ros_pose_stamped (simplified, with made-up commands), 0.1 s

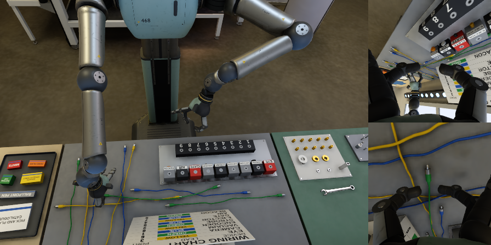R 653 -280 45, -5 1 -100, -99 14 5, 27, tips 0 -23 129, 23 103 129, 0 22 130, -23 103 129. L 430 115 197, 31 -36 -88, 77 64 0, 32, tips 0 26 129, 23 -101 130, 0 -24 131, -23 -103 129. Base. Camera 979 -16 1049, -55 10 -83, 10 99 5
right_pose: {position: {x: 0.6527, y: -0.2800, z: 0.0452}, orientation: {x: 0.656, y: -0.754, z: -0.021, w: 0.017}}
right_gripper: {position: 0.0274}
right_thumb: {thumb_x: 0.0000, thumb_y: -0.0234, thumb_z: 0.1292}
right_index: {index_x: 0.0230, index_y: 0.1031, index_z: 0.1286}
right_middle: {middle_x: 0.0000, middle_y: 0.0218, middle_z: 0.1304}
right_ring: {ring_x: -0.0230, ring_y: 0.1031, ring_z: 0.1286}
left_pose: {position: {x: 0.4296, y: 0.1149, z: 0.1965}, orientation: {x: 0.410, y: 0.878, z: -0.102, w: 0.223}}
left_gripper: {position: 0.0318}
left_thumb: {thumb_x: 0.0000, thumb_y: 0.0258, thumb_z: 0.1291}
left_index: {index_x: 0.0230, index_y: -0.1014, index_z: 0.1303}
left_middle: {middle_x: 0.0000, middle_y: -0.0237, middle_z: 0.1305}
left_ring: {ring_x: -0.0230, ring_y: -0.1028, ring_z: 0.1289}
base: {forward: 0.0000, left: 0.0000, turn_left: 0.000}

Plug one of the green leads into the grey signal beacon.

right_pose: {position: {x: 0.6515, y: -0.2805, z: 0.0454}, orientation: {x: 0.656, y: -0.754, z: -0.021, w: 0.017}}
right_thumb: {thumb_x: 0.0000, thumb_y: -0.0233, thumb_z: 0.1292}
right_index: {index_x: 0.0230, index_y: 0.1031, index_z: 0.1287}
right_middle: {middle_x: 0.0000, middle_y: 0.0220, middle_z: 0.1305}
right_ring: {ring_x: -0.0230, ring_y: 0.1031, ring_z: 0.1287}
left_pose: {position: {x: 0.4297, y: 0.1149, z: 0.1965}, orientation: {x: 0.411, y: 0.878, z: -0.102, w: 0.223}}
left_gripper: {position: 0.0316}
left_thumb: {thumb_x: 0.0000, thumb_y: 0.0258, thumb_z: 0.1294}
left_index: {index_x: 0.0230, index_y: -0.1028, index_z: 0.1294}
left_middle: {middle_x: 0.0000, middle_y: -0.0235, middle_z: 0.1307}
left_ring: {ring_x: -0.0230, ring_y: -0.1027, ring_z: 0.1290}
